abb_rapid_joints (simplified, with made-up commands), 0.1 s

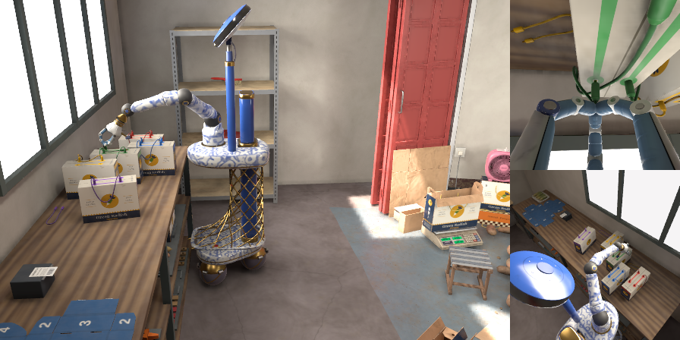R joints -64 52 -61 80 50 35 -66, 684 283 228, 63 6 -77, 31 89 33, 0, tips 0 -7 133, 6 5 134, -5 3 133. Torso joints 572. Base. Camera -55 2855 1039, -5 -93 -36, -100 6 -1
MoveAbsJ [-64.3,52.0,-60.6,79.8,50.0,35.0,-65.9], v10, fine, tool0;
g_MoveTo 0.0;
Set_thumb [0.0,-6.5,132.8];
Set_index [6.1,5.0,133.9];
Set_middle [-4.7,3.1,133.5];
Set_torso [571.8];
Set_base [0.0,0.0,0.0];

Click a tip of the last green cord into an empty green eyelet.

MoveAbsJ [-64.0,53.2,-60.0,80.3,51.9,33.6,-67.2], v60, fine, tool0;
g_MoveTo 8.3;
Set_thumb [0.0,7.8,122.0];
Set_index [-12.8,-7.3,116.0];
Set_middle [13.1,-8.1,115.6];
Set_torso [573.0];
Set_base [0.1,0.0,0.0];
